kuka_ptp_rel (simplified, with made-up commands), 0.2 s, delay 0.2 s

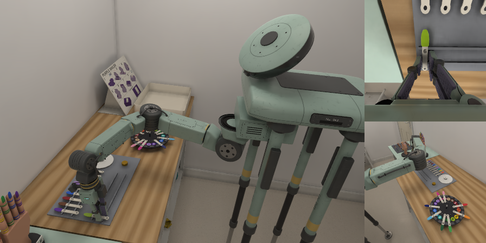R joints 16 97 -93 87 -75 90 72, 695 268 30, -14 1 -99, -3 -100 0, 15. Torso joints 619. Base. Camera 358 928 853, 7 -86 -50, -99 -12 7

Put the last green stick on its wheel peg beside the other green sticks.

PTP_REL {A1 -0.05, A2 0.42, A3 0.38, A4 -0.20, A5 0.38, A6 0.43, A7 -0.06}
GRIP(9.6)
